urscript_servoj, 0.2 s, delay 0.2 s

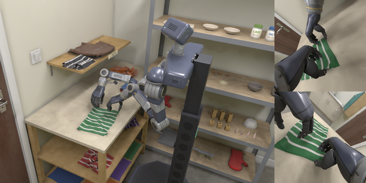R joints -13 47 7 47 34 -90 -85, 556 -3 848, 0 4 -100, -7 100 4, 40, tips 15 20 124, 21 74 125, 4 74 126, -13 75 121, -28 77 109. L joints 83 -21 -116 99 -46 -78 42, 424 2 857, 5 1 -100, -97 -25 -5, 46, tips 15 -16 124, 21 -77 125, 4 -77 125, -13 -78 121, -28 -80 109. Torso joints 610. Base. Camera -207 1261 1837, 30 -81 -50, -92 -39 7
servoj([-0.2210, 0.8228, 0.1181, 0.8168, 0.6004, -1.5735, -1.4797]) # right
rq_move(150) # right
set_thumb([0.015, 0.020, 0.124]) # right
set_index([0.021, 0.074, 0.125]) # right
set_middle([0.004, 0.074, 0.126]) # right
set_ring([-0.013, 0.075, 0.121]) # right
set_little([-0.028, 0.077, 0.109]) # right
servoj([1.4469, -0.3658, -2.0303, 1.7365, -0.8112, -1.3600, 0.7292]) # left
rq_move(133) # left
set_thumb([0.015, -0.016, 0.124]) # left
set_index([0.021, -0.077, 0.125]) # left
set_middle([0.004, -0.077, 0.125]) # left
set_ring([-0.013, -0.078, 0.121]) # left
set_little([-0.028, -0.080, 0.109]) # left
set_torso([0.610])
set_base([0.000, 0.000, 0.0000])

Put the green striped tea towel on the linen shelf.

servoj([-0.2327, 0.9315, 0.0930, 0.6003, 0.5934, -1.5037, -1.5707]) # right
set_thumb([0.015, 0.019, 0.124]) # right
servoj([1.5623, -0.5459, -2.0580, 1.5045, -0.9970, -1.3216, 0.8885]) # left
set_little([-0.027, -0.080, 0.109]) # left
set_base([0.000, 0.000, -0.0001])
